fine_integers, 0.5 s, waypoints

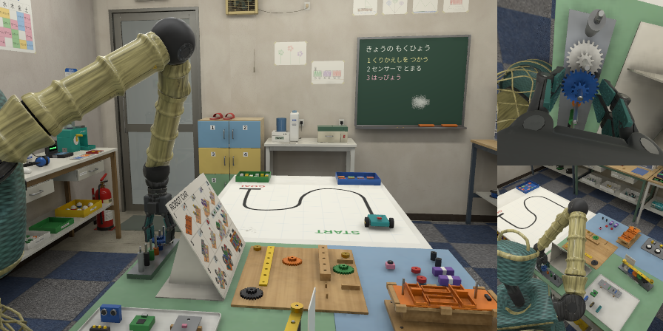R 595 -27 806, 0 0 -100, 60 -80 0, 61. Base. Camera -64 -1298 1309, 63 76 -18, 77 -64 -1
59505,-2731,80622,-29816,-9886,19,6091,0,0,0

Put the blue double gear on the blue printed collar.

59518,-2766,79415,-29824,-9884,7,5123,8,10,-1
